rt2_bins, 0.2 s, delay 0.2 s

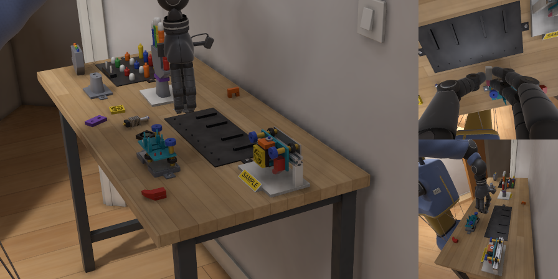R 690 -107 123, 2 -3 -100, -7 -100 3, 8, tips 0 -16 177, 15 16 178, -15 14 178. Base. Camera 449 -1667 759, 17 89 -42, 98 -21 -5

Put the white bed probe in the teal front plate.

0 96 120 124 127 128 145 255 128 128 128 128 128 128 128 128 128 128 128 128
